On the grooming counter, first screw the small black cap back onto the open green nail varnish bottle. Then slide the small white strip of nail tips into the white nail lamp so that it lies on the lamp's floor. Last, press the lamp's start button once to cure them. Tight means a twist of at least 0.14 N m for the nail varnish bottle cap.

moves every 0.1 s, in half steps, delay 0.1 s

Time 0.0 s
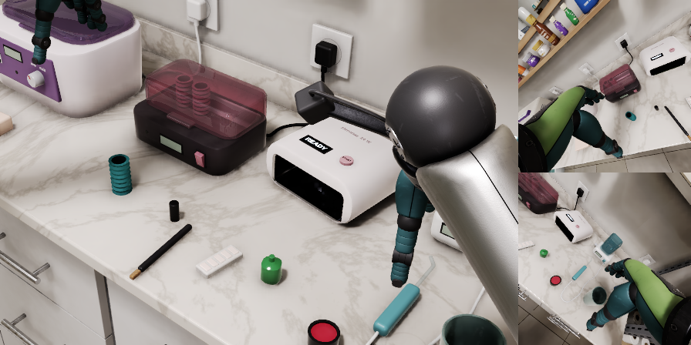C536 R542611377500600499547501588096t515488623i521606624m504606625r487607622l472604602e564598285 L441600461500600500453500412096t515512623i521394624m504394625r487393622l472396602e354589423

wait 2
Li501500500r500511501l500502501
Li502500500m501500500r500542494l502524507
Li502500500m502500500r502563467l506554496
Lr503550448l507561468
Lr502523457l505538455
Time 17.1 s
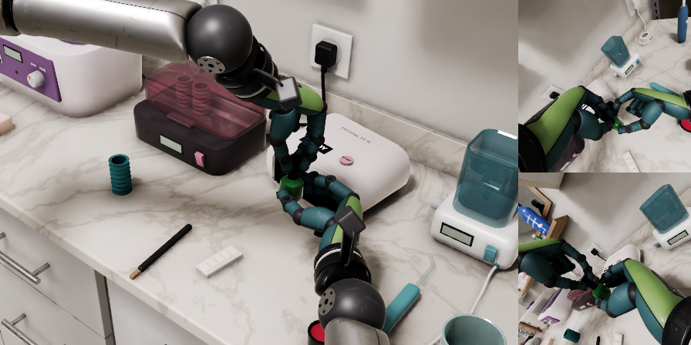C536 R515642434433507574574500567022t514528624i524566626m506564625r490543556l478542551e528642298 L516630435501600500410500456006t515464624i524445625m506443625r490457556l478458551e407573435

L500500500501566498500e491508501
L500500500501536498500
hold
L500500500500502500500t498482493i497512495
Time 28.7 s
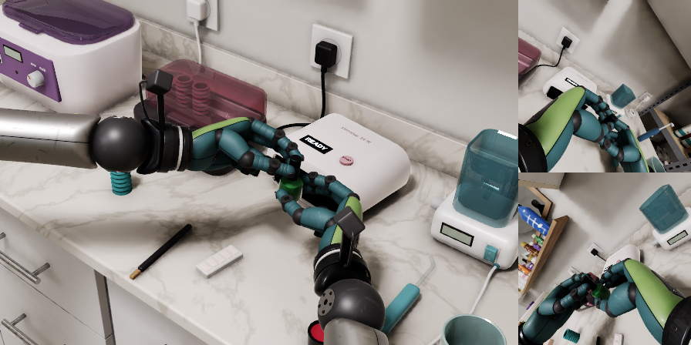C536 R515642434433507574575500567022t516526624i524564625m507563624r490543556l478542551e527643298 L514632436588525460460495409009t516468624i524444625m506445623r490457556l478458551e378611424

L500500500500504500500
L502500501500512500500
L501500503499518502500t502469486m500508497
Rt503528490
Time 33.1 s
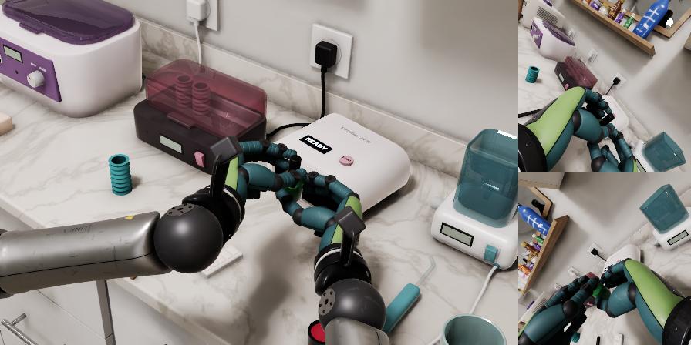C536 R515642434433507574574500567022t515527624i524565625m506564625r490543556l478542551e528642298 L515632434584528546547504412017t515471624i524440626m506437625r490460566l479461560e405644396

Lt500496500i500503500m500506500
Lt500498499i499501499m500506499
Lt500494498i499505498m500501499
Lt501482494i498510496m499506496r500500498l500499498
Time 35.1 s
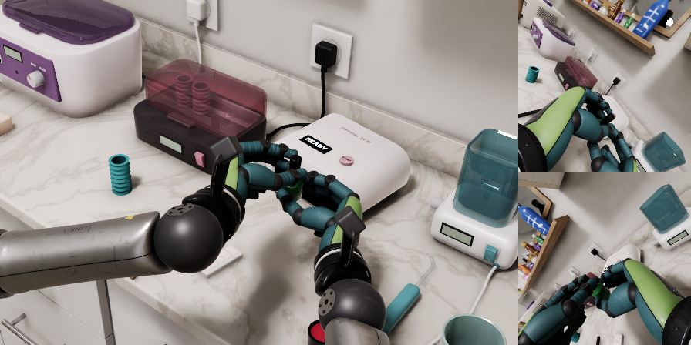C536 R515642434433507574574500567022t515527624i525565626m506564625r490543556l478542551e528642298 L515632434584528546547504412017t515471625i525440626m506438625r491460561l479460555e405644396

Lt500499500i499500500r499500502l500500502
Lt500499500
L498500499r500500502l500500502
Lr500500502
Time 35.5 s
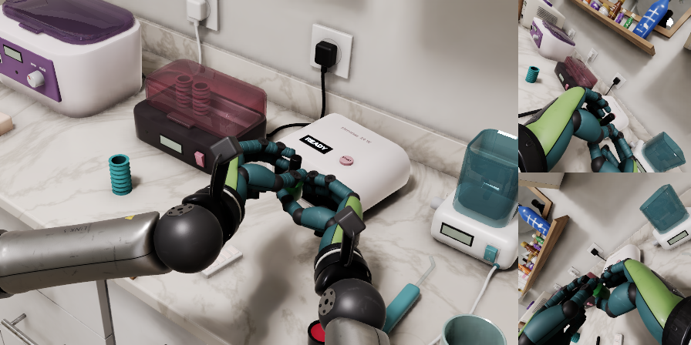C536 R515642434433507574574500567022t515527624i525565626m506564625r490543556l478542551e528642298 L515632434584528546547504412020t515471624i524436626m506436625r490460563l478460557e405644396

Lr500500502l500500502
Ll501500501
hold
hold
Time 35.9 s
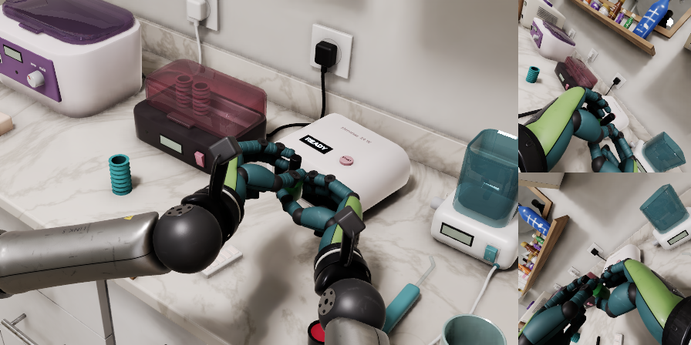C536 R515642434433507574574500567022t515527624i525565626m506564625r490543556l478542551e528642298 L514632434584528546547504412020t515471624i524436626m506436625r490460565l479461559e405644396

Lt500496500i500505499m500504500
Li500506499
Lt500496500i500505500m500504500
Lt500501500i500504500m500504500
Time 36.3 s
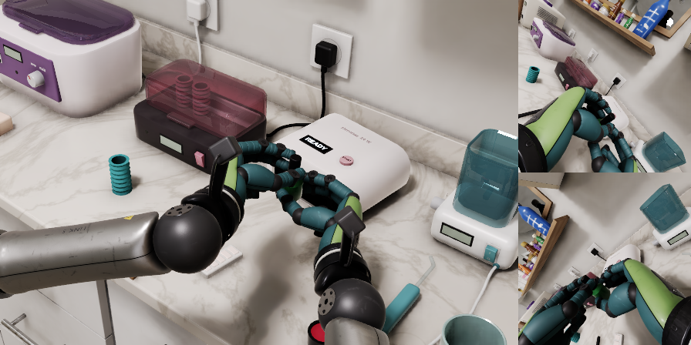C536 R515642434433507574574500567022t515527624i525565626m506564625r490543556l478542551e528642298 L514632434584528546547504412014t515468624i524440625m506439625r490460566l479460559e405644396

Rt504524492i497486495 Li500499500m500505500
Lt501491498i499503499m500503499
Lt502478493i498509497m499507496r500499498l500500498
Rt504525491i498485495m500491496 Lt503474490i498511496m499509494r500500497
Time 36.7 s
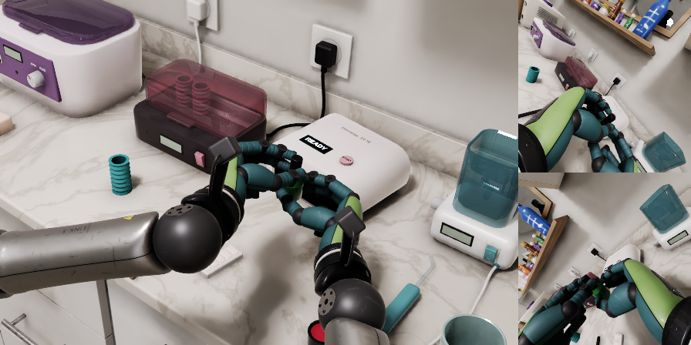C536 R515642434433507574574500567022t515527624i524565626m505564625r490543556l478542551e528642298 L514632434584528546547504412013t515469624i524441625m506442626r490460566l479460559e405644396

Lt502479492i498510496m499509495r500500497l501500497
Rt504527491i498484495m500490497 Li498511496m500510496r500500497
Rt504527490 Lr500500497l501500498
Lr500500497l500500498
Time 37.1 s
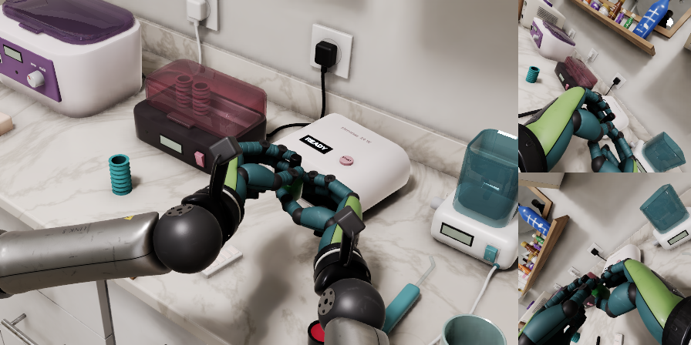C536 R515642434433507574574500567022t516527624i525565626m506564625r490543556l478542551e528642298 L514632434584528546547504412010t515466624i524442625m506441625r490460562l479460556e405644396

Rt504526491
Lm499510495r500499497l500500498
Rt503524491i497485495m500491496
Rt503524492m500492497 Lr500499498l500499498
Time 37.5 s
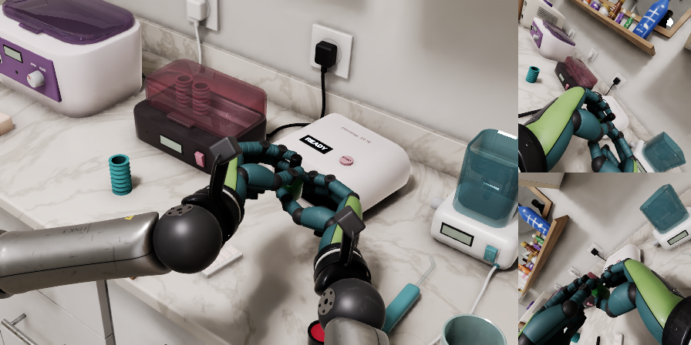C536 R515642434433507574574500567022t516527624i525565626m506564626r490543556l478542551e528642298 L514632434584528546547504412010t515466624i524442625m506441625r490460559l479460554e405644396

Ri498486496
Ri498486495
Lr499499499l500499499
L501500503499512502500
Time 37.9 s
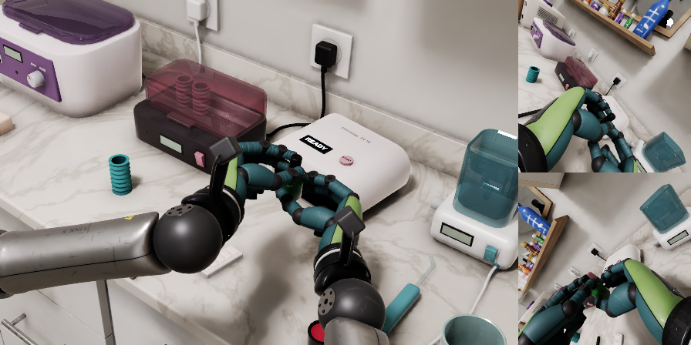C536 R515642434433507574574500567022t516527624i524565626m506564626r490543556l478542551e528642298 L514632434584528546547504412010t515466624i524442625m506442625r490459557l478459552e405644396

L499500508497538503500
L497500514493560502500r500498499e408452564
Rt502525491i498485495m499491496 L500500513493568502500t502476491i497512496e403432577
L502500511493570502500t502472489i497513495m500510496e415416575
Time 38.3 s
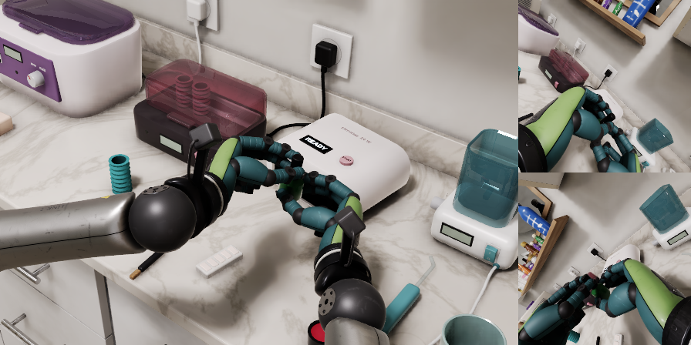C536 R515642434433507574574500567022t517527624i524565625m506564625r490543556l478542551e528642298 L515632435594530517517502401010t516468624i524443625m506443624r490457556l478458551e389635408

Rt502527490 L503500510492572504500t502469486i497513494m500510495e434404574
Rt502528490i498485495 L501498509493560502500t502468486i498512495m499509497e457406565
L498496506496532500500t502467485m499508497e480442537
Rm500492498 Lt501472489i499508497m499505499
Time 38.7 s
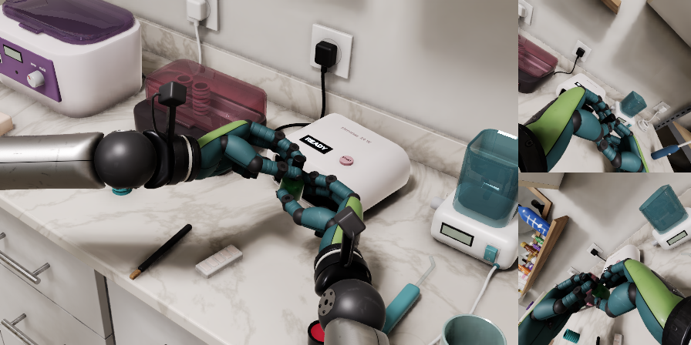C536 R515642434434507574575500567022t517526624i524564625m505563624r490543556l478542551e527643298 L515632436591531473473497404009t516469625i523445624m506445622r490457556l478458551e380618420

Lt500475491i499507498m500503500
hold
L502500501500506500500
L501500503497516501500
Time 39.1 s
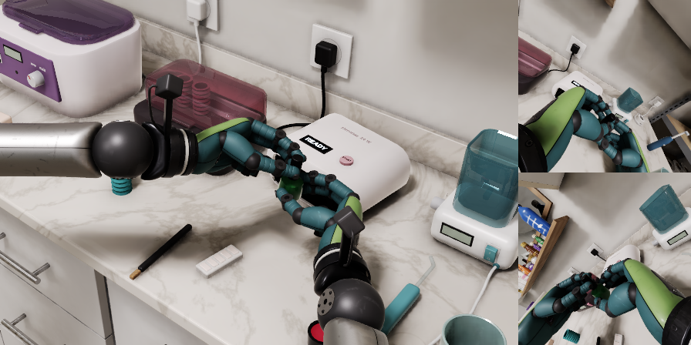C536 R515642434434507574575500567022t517526624i525564625m506563625r490543556l478542551e527643298 L515632435591531472471497404009t516468625i523443625m506444623r490457556l478458551e379618420

Rt501528490i497487496 L500500504497520501500
L500498504498514499500
hold
Lt499475490i499509496m500505499
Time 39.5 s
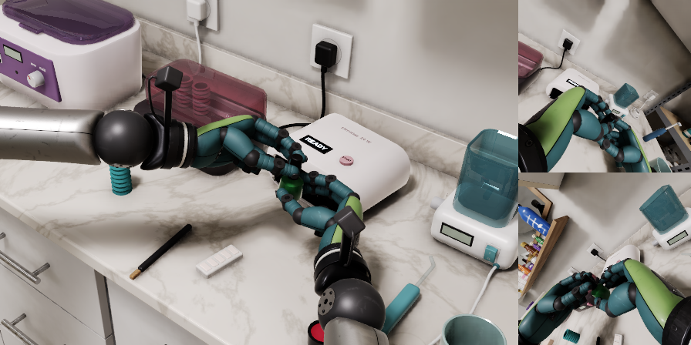C536 R515642434434507574575500567022t516526624i524564625m506563625r490543556l478542551e527643298 L515632436587531462461495408009t516468625i523443625m506444623r490457556l478458551e379611424

Lt499472488i498511495m500506498
Lt499483494i499507498m500504499
Lt500497499i500501500m500501500
Lt500501500i500499500m500499500
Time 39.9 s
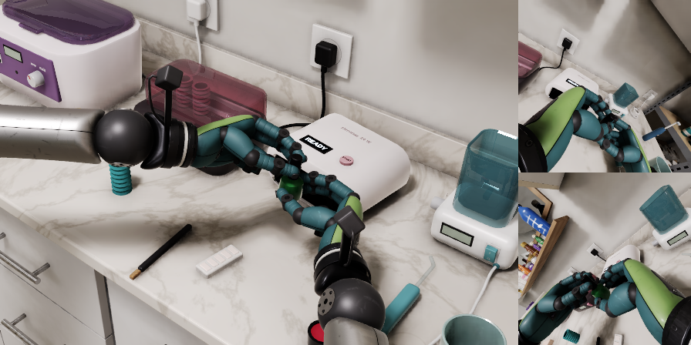C536 R515642434434507574575500567022t516526624i523564625m506563625r490543556l478542551e527643298 L515632436587531462461495408009t516468625i523444625m506444623r490457556l478458551e379611424

Lt500501500i500498500m500498501
Rt500527490 Lt500501500i500497500m500497501
Lt501501499i500497500m500497500
Rt501525491 Lt501506499i500492500m500491500r500502502l500501501
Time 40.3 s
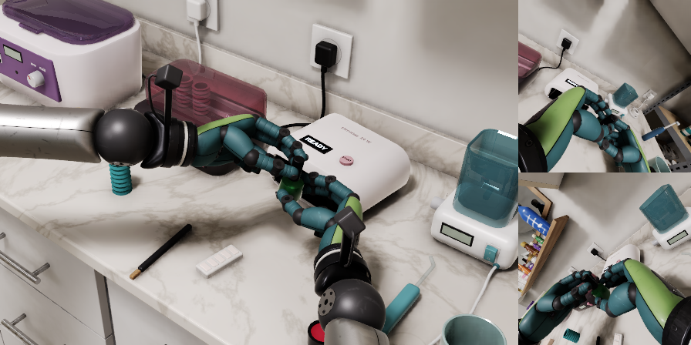C536 R515642434433507574574501567022t515527624i524565625m506564626r490543556l478542551e528642298 L515632436587531461461495408014t515471625i524441625m506442624r490457556l478458551e379611424

L500502500t500511499i500487500m500486501r500503504l501503503
Lt500512499i500487500m500486501r500502507l501502505
Lt499506500l500501503
Lr500500503l500500502
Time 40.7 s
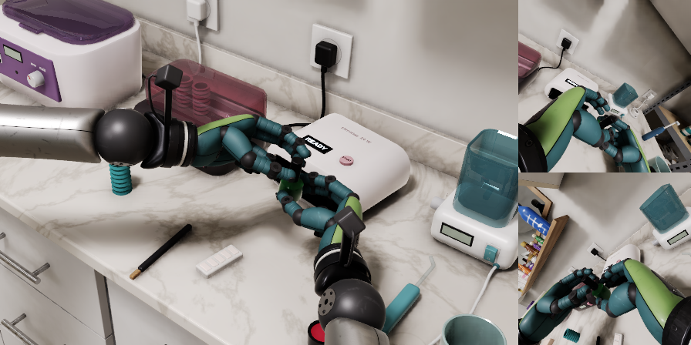C536 R515642434433507574574500567022t513528624i524565625m506565626r490543556l478542551e528642298 L515632436587531461461495408040t516482624i524427625m506427625r490460561l479461555e379611424

Lm501499501r500500502l500500502
Lt500499500r500500502
Lr500500502l501500502
Rt504524492m500490496 L499500497501492503500r500500502l501500502
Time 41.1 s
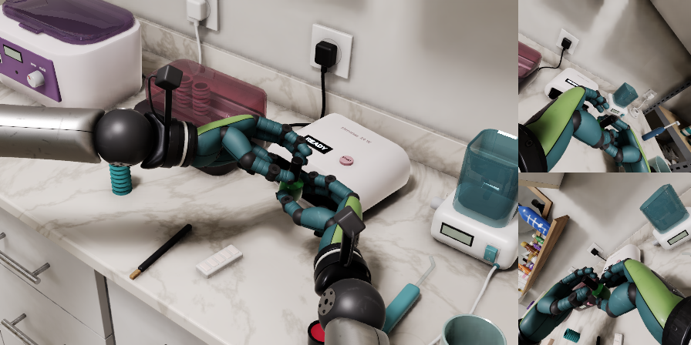C536 R515642434433507574574500567022t513528624i524565625m506565626r490543556l478542551e528642298 L515632436587531461461495408042t515482624i524425625m507425626r490459564l478461557e379611424

L500498494505474510500
L501494492506458519500e525536484
L503492492506450530500
L505490493506448541500
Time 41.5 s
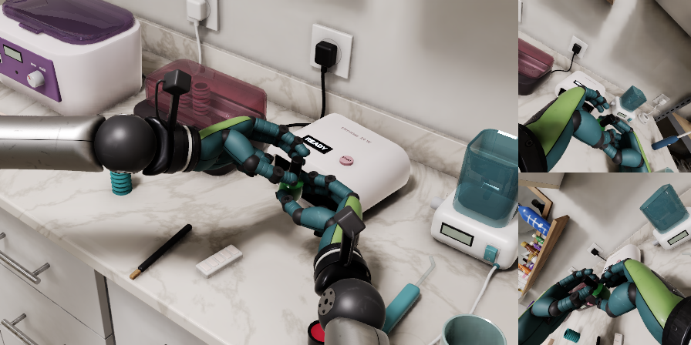C536 R515642434433507574574500567022t514527624i524565625m506564626r490543556l478542551e528642298 L515632435589541482483495402042t515482624i524425625m507425626r490459566l479461559e385617422

L507488492503450555500
L509488493498454568500
L510488495491464576500
L512488496486474578500e640440501
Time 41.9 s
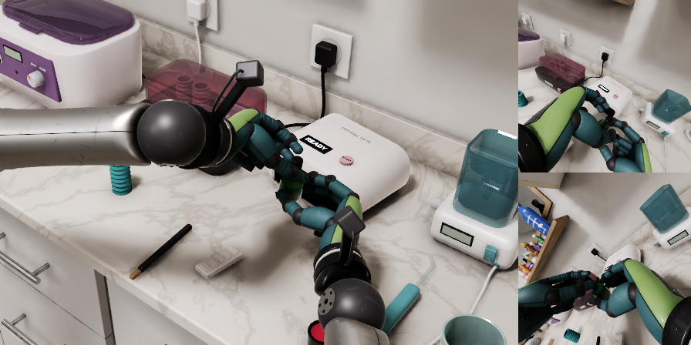C536 R515642434433507574574500567022t514527624i524565625m506564626r490543556l478542551e528642298 L516631435564576511519498402042t515482624i524425625m507425626r490459566l479461559e412613423

L514490497483484575500e626434493
L513492499481492568500e608438485
L511494500483496558500e587436485
L506494500485498546500e562428493
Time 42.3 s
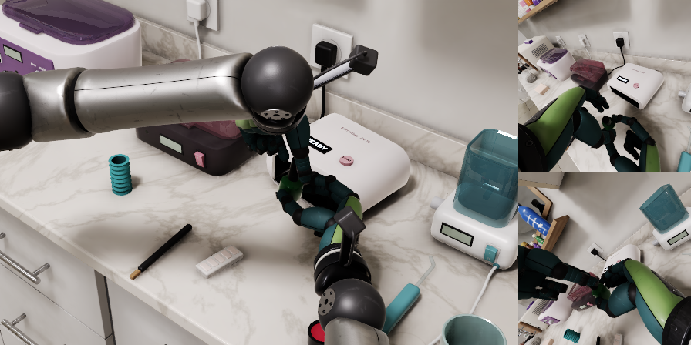C536 R515642434433507574574500567022t514527624i524565625m506564626r490543556l478542551e528642298 L516630435516599505530500405042t515482624i524425625m507425626r490459566l479461559e436599420

L504496500491500524500e532452499
hold
hold
L500500500
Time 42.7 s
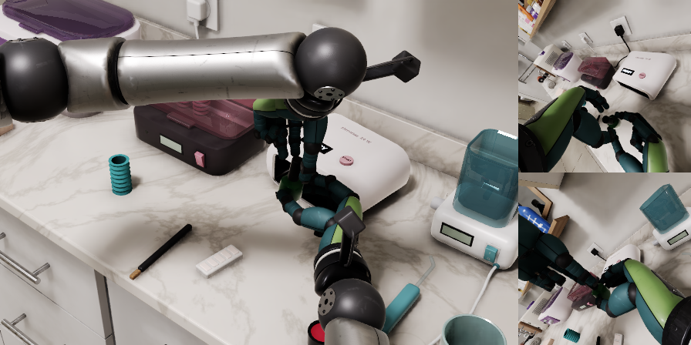C536 R515642434433507574574500567022t514527624i524565625m506564626r490543556l478542551e528642298 L516630434500600500531500405042t515482624i524425625m507425626r490459566l479461559e440593420

Rt504525491m500490495 L500500500502500501500t500496500i500503500m500505499
L498498499t500495500e501490503
L498494499503500503500i500504500m500505500e503482503
Rt504527491i498485496m499489496 L498492499505500504500t500496500i500503500m500504500e506480502
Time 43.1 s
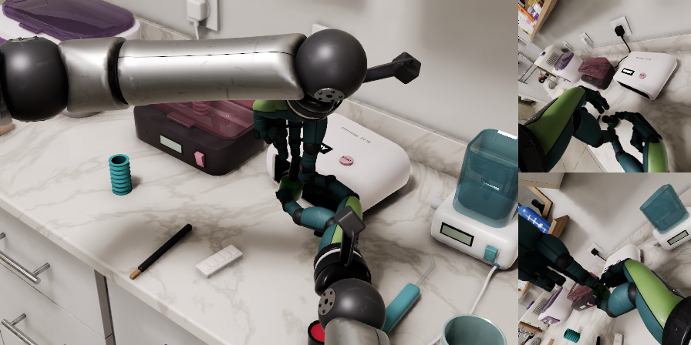C536 R515642434433507574574500567022t515528624i524565625m506564625r490543556l478542551e528642298 L516630434499600500531501405036t515479624i524428625m507428625r490459566l479461559e440592420

L501494498503500503500t500497500i500503500m500504500e506480502
L501496498503500503500t500497500i500503500m500505500e506482502
L500494500503500503500t500496500i500503500m500504500e504486501
Rt503525491i498485495 Li500503500m500504500
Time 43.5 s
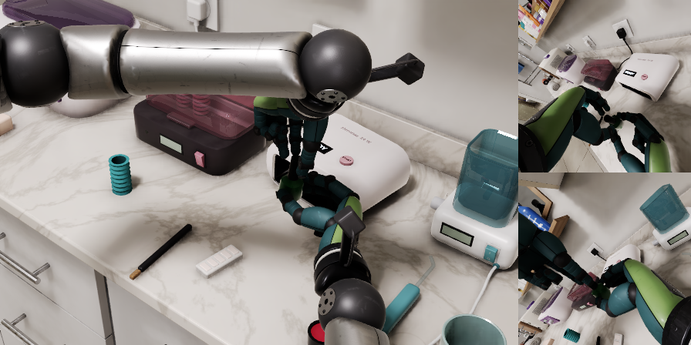C536 R515642434433507574574500567022t515528624i524566626m506564625r490543556l478542551e528642298 L516628434496600504531504405028t515475624i524431625m507433625r490459566l479461559e441588421

Lt500496500i500503500m500505500
Rt503523492i498486495m500490496 Lt500496500i500503500
Lt500496500i500503500m500505500
Lt499496500i500503500m500505500
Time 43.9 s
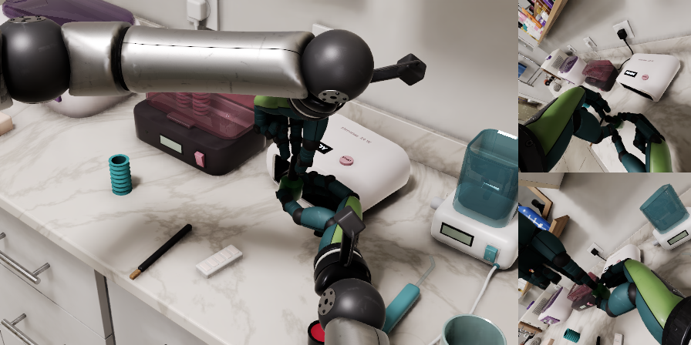C536 R515642434433507574574500567022t515528624i524565626m506564625r490543556l478542551e528642298 L516628434496600504530505405018t516470624i524436625m507440625r490459566l479461559e441587421

Rt503525491 Lt499496500i500503500m500505500
Lt500496500i500503500m500505500
Lt500501500i500503501m500501500
Li500504501
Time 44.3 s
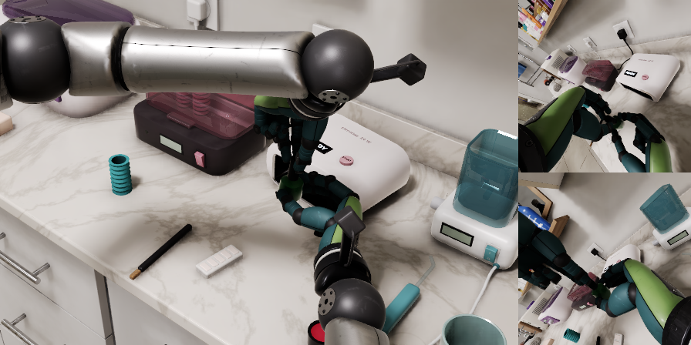C536 R515642434433507574574500567022t515528624i524565626m506564625r490543556l478542551e528642298 L516628434496600504530505405011t515468625i524439625m507444626r490459566l479461559e441587421

Li500505500
Li500507500
Rt504526491i498485496m500489496 Lt500497499i500503499m500501499
Li500501499
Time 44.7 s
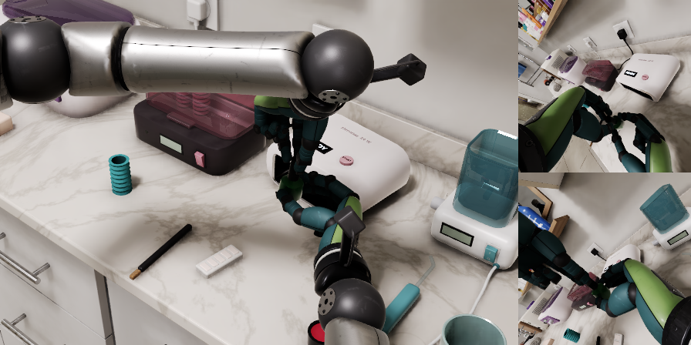C536 R515642434433507574574500567022t515528624i524565625m506564625r490543556l478542551e528642298 L516628434496600504530505405011t515470625i524444626m507444625r490459566l479461559e441587421

Lt500499500i500499499m500500501
Lt500501500i500498500m500499500
Rt503524492i498486495m499490496 Lt500502500i499498500m500498500
Rt503523492i498487495 Lt500503500i499497500m500497500
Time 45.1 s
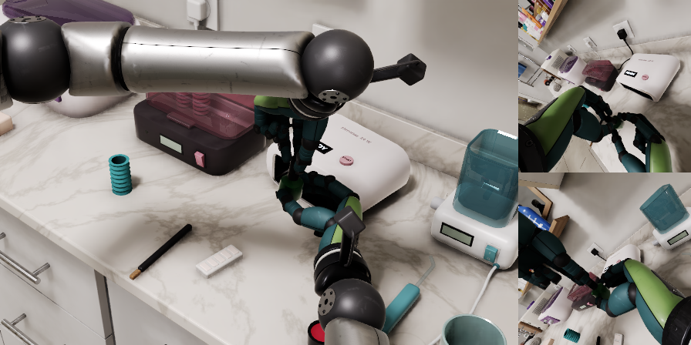C536 R515642434433507574574500567022t515528624i524565626m506564625r490543556l478542551e528642298 L516628434496600504530505405012t515470624i524442626m507444625r490459566l479461559e441587421

Rt503522493i498487496 Lt500504500i500497500m500497500
Rt503523492 Lt500506500i500492500m500491500
Rt503525491i498486496 Lt500503500i500494500
Lt500499500
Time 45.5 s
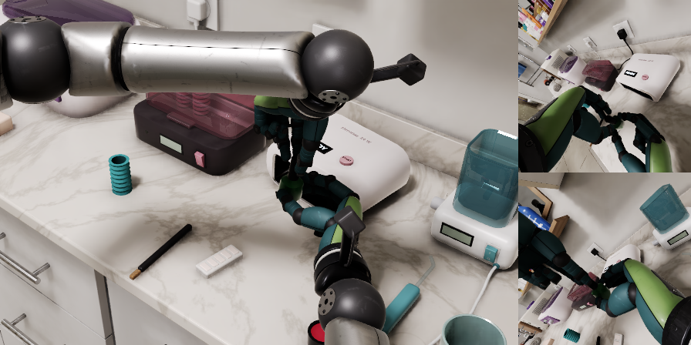C536 R515642434433507574574500567022t515528624i524566626m506564625r490543556l478542551e528642298 L516628434496600504530505405020t515474624i524437626m507439625r490459566l479461559e441587421

hold
hold
hold
L500502500
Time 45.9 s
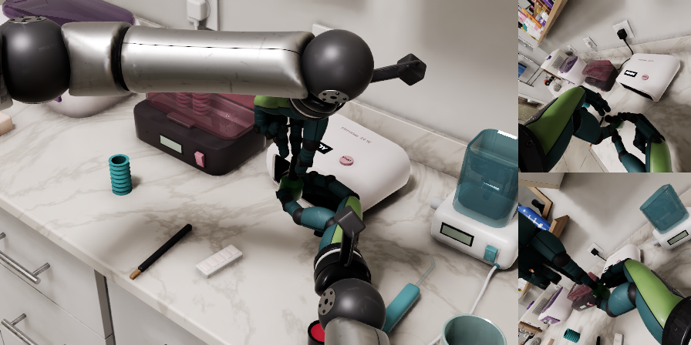C536 R515642434433507574574500567022t515528624i524566626m506564625r490543556l478542551e528642298 L516628434496600504530505405025t515473624i524433626m507433625r490459566l479461559e441587421

L500506500499500502500e502494501
L501510498501500503500e504490500
L501510498501500503500e504490500
L500510500500500504500e504492500
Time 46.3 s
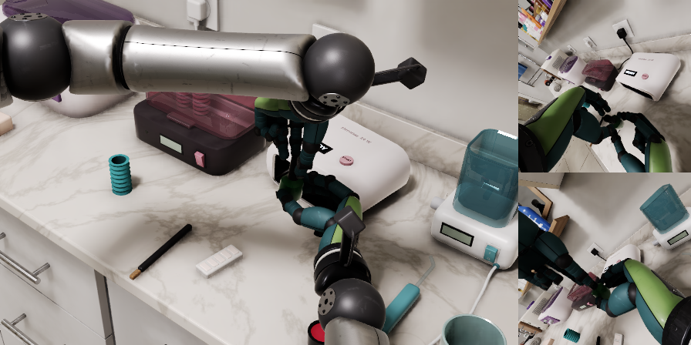C536 R515642434433507574574500567022t515528624i524566626m506564625r490543556l478542551e528642298 L516629434494600504530506405024t515473624i524433626m507433625r490459566l479461559e442586421

hold
hold
hold
Lt500495500i500505500m500504500
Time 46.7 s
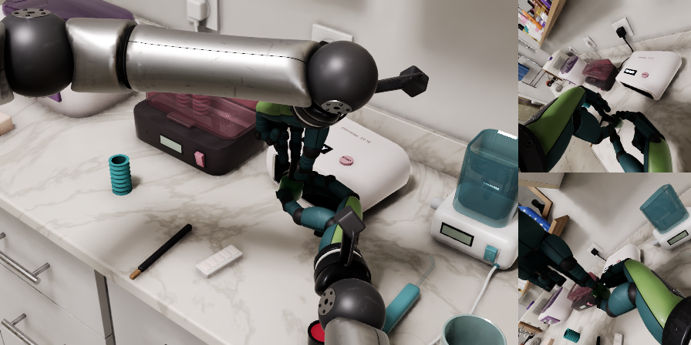C536 R515642434433507574574500567022t515528624i524566626m506564625r490543556l478542551e528642298 L516630434493600505530507405024t515473624i524433626m507433625r490459566l479461559e442585421

Lt500494500i500506500m500505500
Lt500494500i500507500m500505500
Lt500495500i500507500m500505500
Lt500496500i500507500m500505500
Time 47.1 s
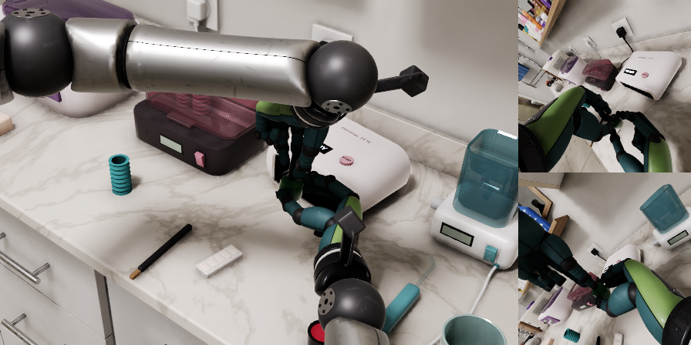C536 R515642434433507574574500567022t515528624i524566626m506564625r490543556l478542551e528642298 L516630434493600505530507405013t515467625i524440626m507439625r490459566l479461559e442585421

Lt500501500i500502499m500505500
Lm500505500
Lt500500499m500506500
Lt501491498i499506499m499502499
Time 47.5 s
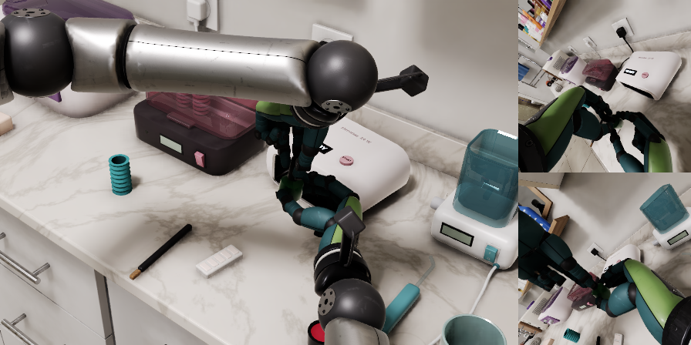C536 R515642434433507574574500567022t515528624i524565626m506565625r490543556l478542551e528642298 L516630434493600505530507405011t515469625i524442626m507444626r490459566l479461559e442585421

Lt501484496i499509498m499503497r500500497l500499498
Lt501482494i498510497m499504496l501500497
Lt501484495m500505497r500500497l501500497
Lt502485495i497510496r500500497l501500498
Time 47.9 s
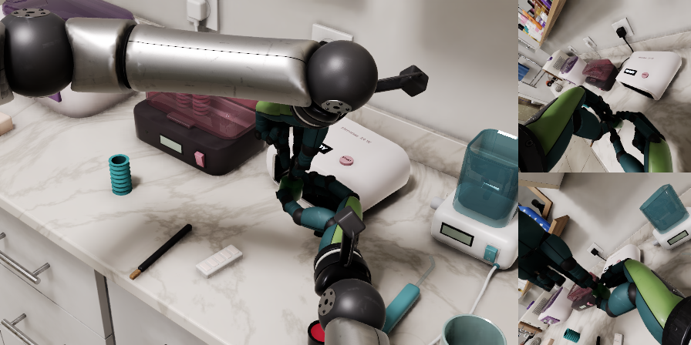C536 R515642434433507574574500567022t515528624i524566626m506564625r490543556l478542551e528642298 L516630434493600505530507405006t514465624i524443626m506444625r490459563l479461557e442585421

Li498511496m500506497r500500497l500500498
Lt502485495r500500497l500500498
Rt502516495i499490497m500493497 Lt502484495r500500497l500500498
Rt500504499i500498499m500498499 Li497511496l500499498
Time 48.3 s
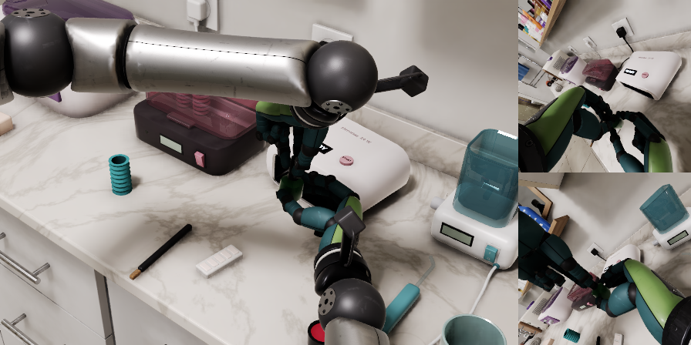C536 R515642434433507574574500567022t515528624i524566626m506564625r490543556l478542551e528642298 L516630434493600505530507405006t515465624i525443626m506445625r490460560l479461554e442585421

Rt500499500i500501500m500501500 Lt502483494r500499497l500499498
Rt500499500i500502500m500502500 Li497512496m499507497
Rt500499500i500502500m500502500 Ll500499499
Rt500498500i500502500m500503500 Lt502482494r499499499l500499499
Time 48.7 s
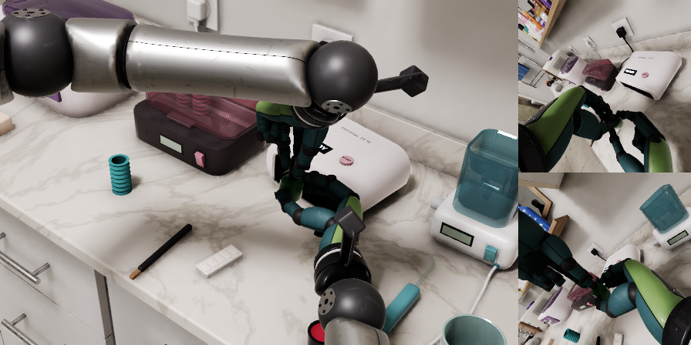C536 R515642434433507574574500567026t515525624i524567626m506566625r490543556l478542551e528642298 L516630434493600505530507405006t515465624i525443626m506444625r490459557l479460552e442585421

Rt500494500i500506500m500506500r500499502l500499501 Li496512495
Rt500489500i500511500m500511500r500497503l501497503 Lr500499499l500499499
Rm500510500r500498506l501498505 Lt503481494i496513495r500499499
Rr500499504 Lt504481493
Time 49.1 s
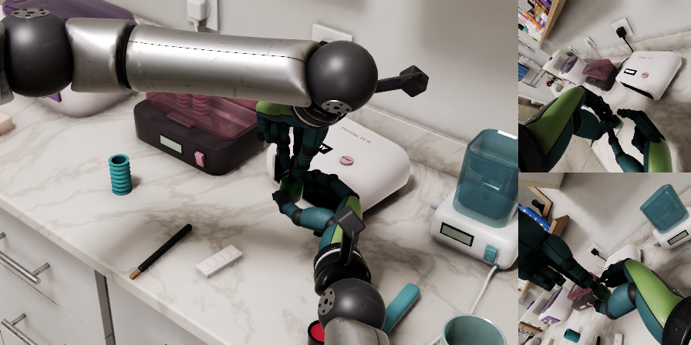C536 R515642434433507574574500567039t515520624i524574626m506573625r490541558l478540552e528642298 L516630434493600505530507405006t514465624i524443626m506445625r490458556l478459551e442585421

Rt500498500m501503500r500500503l500500502 Lm500507497
Rr500500502l500500502 Li497514494r500499500
Rr500500502 Lt503481493i497515494m500508496
Rr500500502l500500502
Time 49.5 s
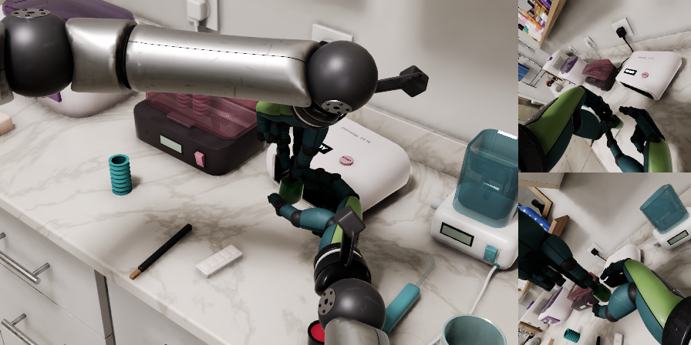C536 R515642434433507574574500567051t515514624i524579626m506579625r490540562l479539556e528642298 L516630434493600505530507405005t514464624i525443626m506445625r490457556l478458551e442585421

Rr500500502l500500502
Rr500500502
R504500495l501500502 L500500500501500498500
R518498479 L497500501500500496500e493494506
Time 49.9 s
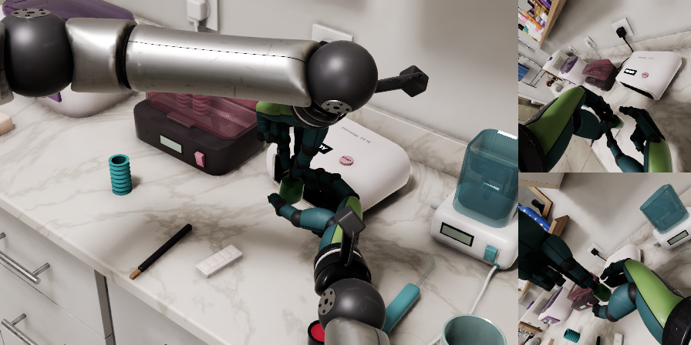C536 R515642434433507574574500567051t515514624i524579626m507580625r490540565l478539559e528642297 L516630434493600505530507405005t514464624i526444626m506445625r490457556l478458551e442585421

R531496467 L497500503496500494500e488488508
R535496464 L497498503496500494500e488488508
R529496468 L497498503496500494500e488490508
R515498482 L497500501496500494500e488490508
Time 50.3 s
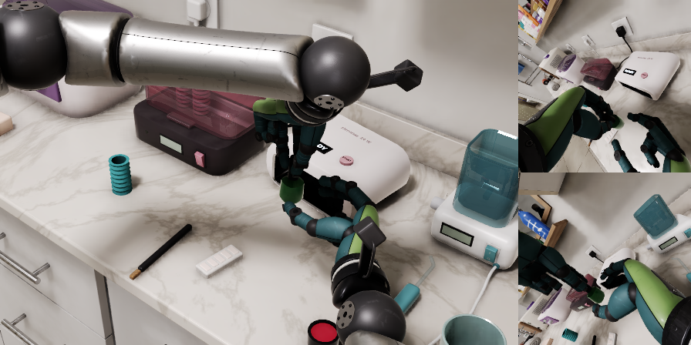C536 R522641427433507574574500567051t515514624i524579626m507580625r490540566l479539560e536638290 L515630435497600502530503405005t514464624i526444626m506445625r490457556l478458551e439583423

L497500501496500494500e489490507
R500498500
Lt504481493i495515494m500507496
hold
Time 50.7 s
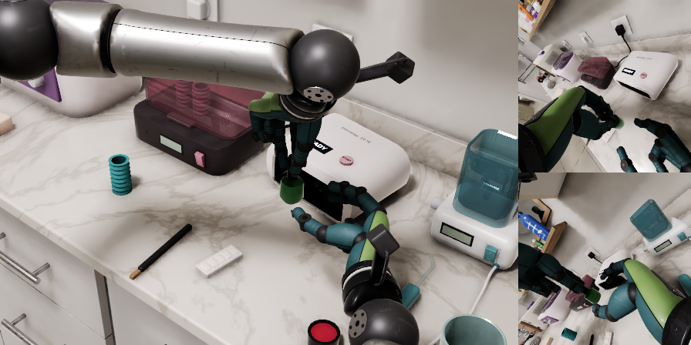C536 R523641426433507574574501567051t515514624i524579626m507580625r490540566l479539560e537637290 L515630435500600500531500405005t514464624i526444626m506445625r490457556l478458551e438582424

hold
hold
R517496477497500497500i500499499 L499504497500510500500
R533490452492500493500t501507499i499496499m500497499l500500499 L497508497500524500500
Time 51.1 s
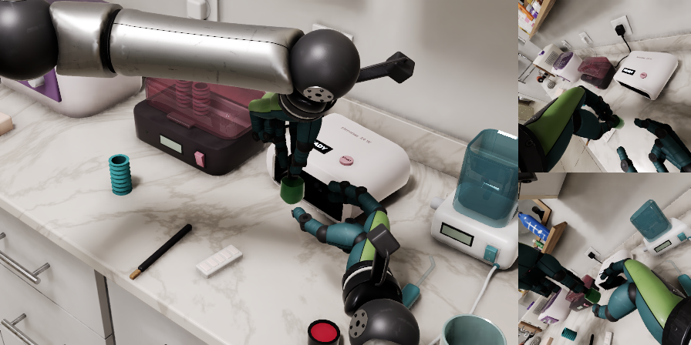C536 R523641426433507574574501567051t515514624i524579626m507580625r490540566l479539560e537637290 L515630435500600500530500405005t515464624i525443626m506445625r490457556l478458551e438582424

R534482438483498483500t500502500i500498500m500498500l500500499e500508442 L497510497500536500500
R529474432474498473500t501507500i500497500m500496500e499504444 L495514496500546500500
R530470426465500468500t500499501i500500501m500500501l500500501e516490446 L496518494501558498500
R529470421461502466500m500500501e536468449 L494522493501570498500
